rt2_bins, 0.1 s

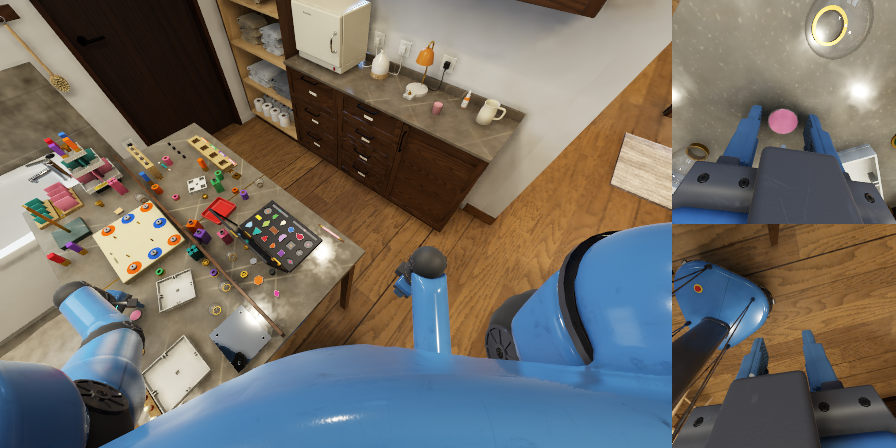R 295 -259 158, 8 -2 -100, 57 -82 6, 42. L 407 634 18, 0 0 -100, 95 -31 0, 51. Base. Camera 99 -13 890, 53 -10 -84, -18 -98 0

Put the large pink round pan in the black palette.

0 128 128 128 128 128 128 142 128 128 128 128 128 128 170 128 128 128
